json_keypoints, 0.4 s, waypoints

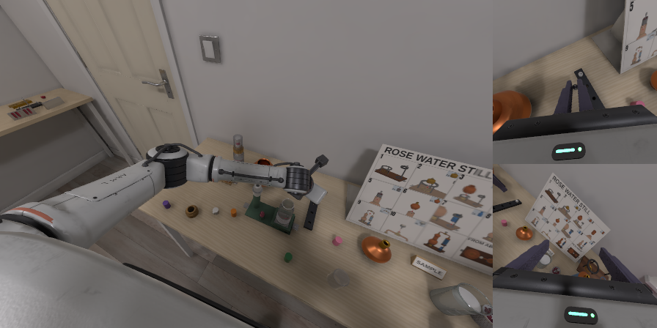R 336 -514 1056, 83 1 -55, 28 -87 41, 128. L 571 -76 825, 56 -29 -78, -45 -89 0, 13. Base. Head 20 46. Camera 146 27 1340, 66 23 -72, 33 -94 0
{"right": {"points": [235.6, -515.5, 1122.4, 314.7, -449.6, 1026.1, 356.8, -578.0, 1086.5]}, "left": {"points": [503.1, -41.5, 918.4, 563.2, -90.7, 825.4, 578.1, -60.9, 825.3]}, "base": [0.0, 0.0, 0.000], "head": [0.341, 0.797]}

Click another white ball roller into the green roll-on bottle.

{"right": {"points": [235.6, -515.3, 1122.6, 314.7, -449.5, 1026.2, 356.7, -577.9, 1086.7]}, "left": {"points": [504.5, 91.1, 987.6, 573.0, 56.5, 894.8, 579.5, 75.4, 894.7]}}
